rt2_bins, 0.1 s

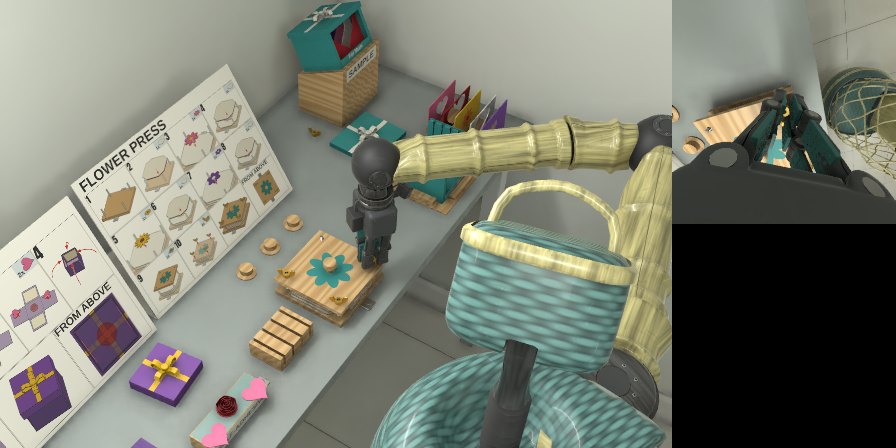R 615 -253 869, 0 0 -100, -98 22 0, 8. Base. Camera -290 462 2143, 57 -40 -72, -57 -82 0

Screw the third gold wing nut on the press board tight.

0 127 128 128 128 128 129 165 128 128 128
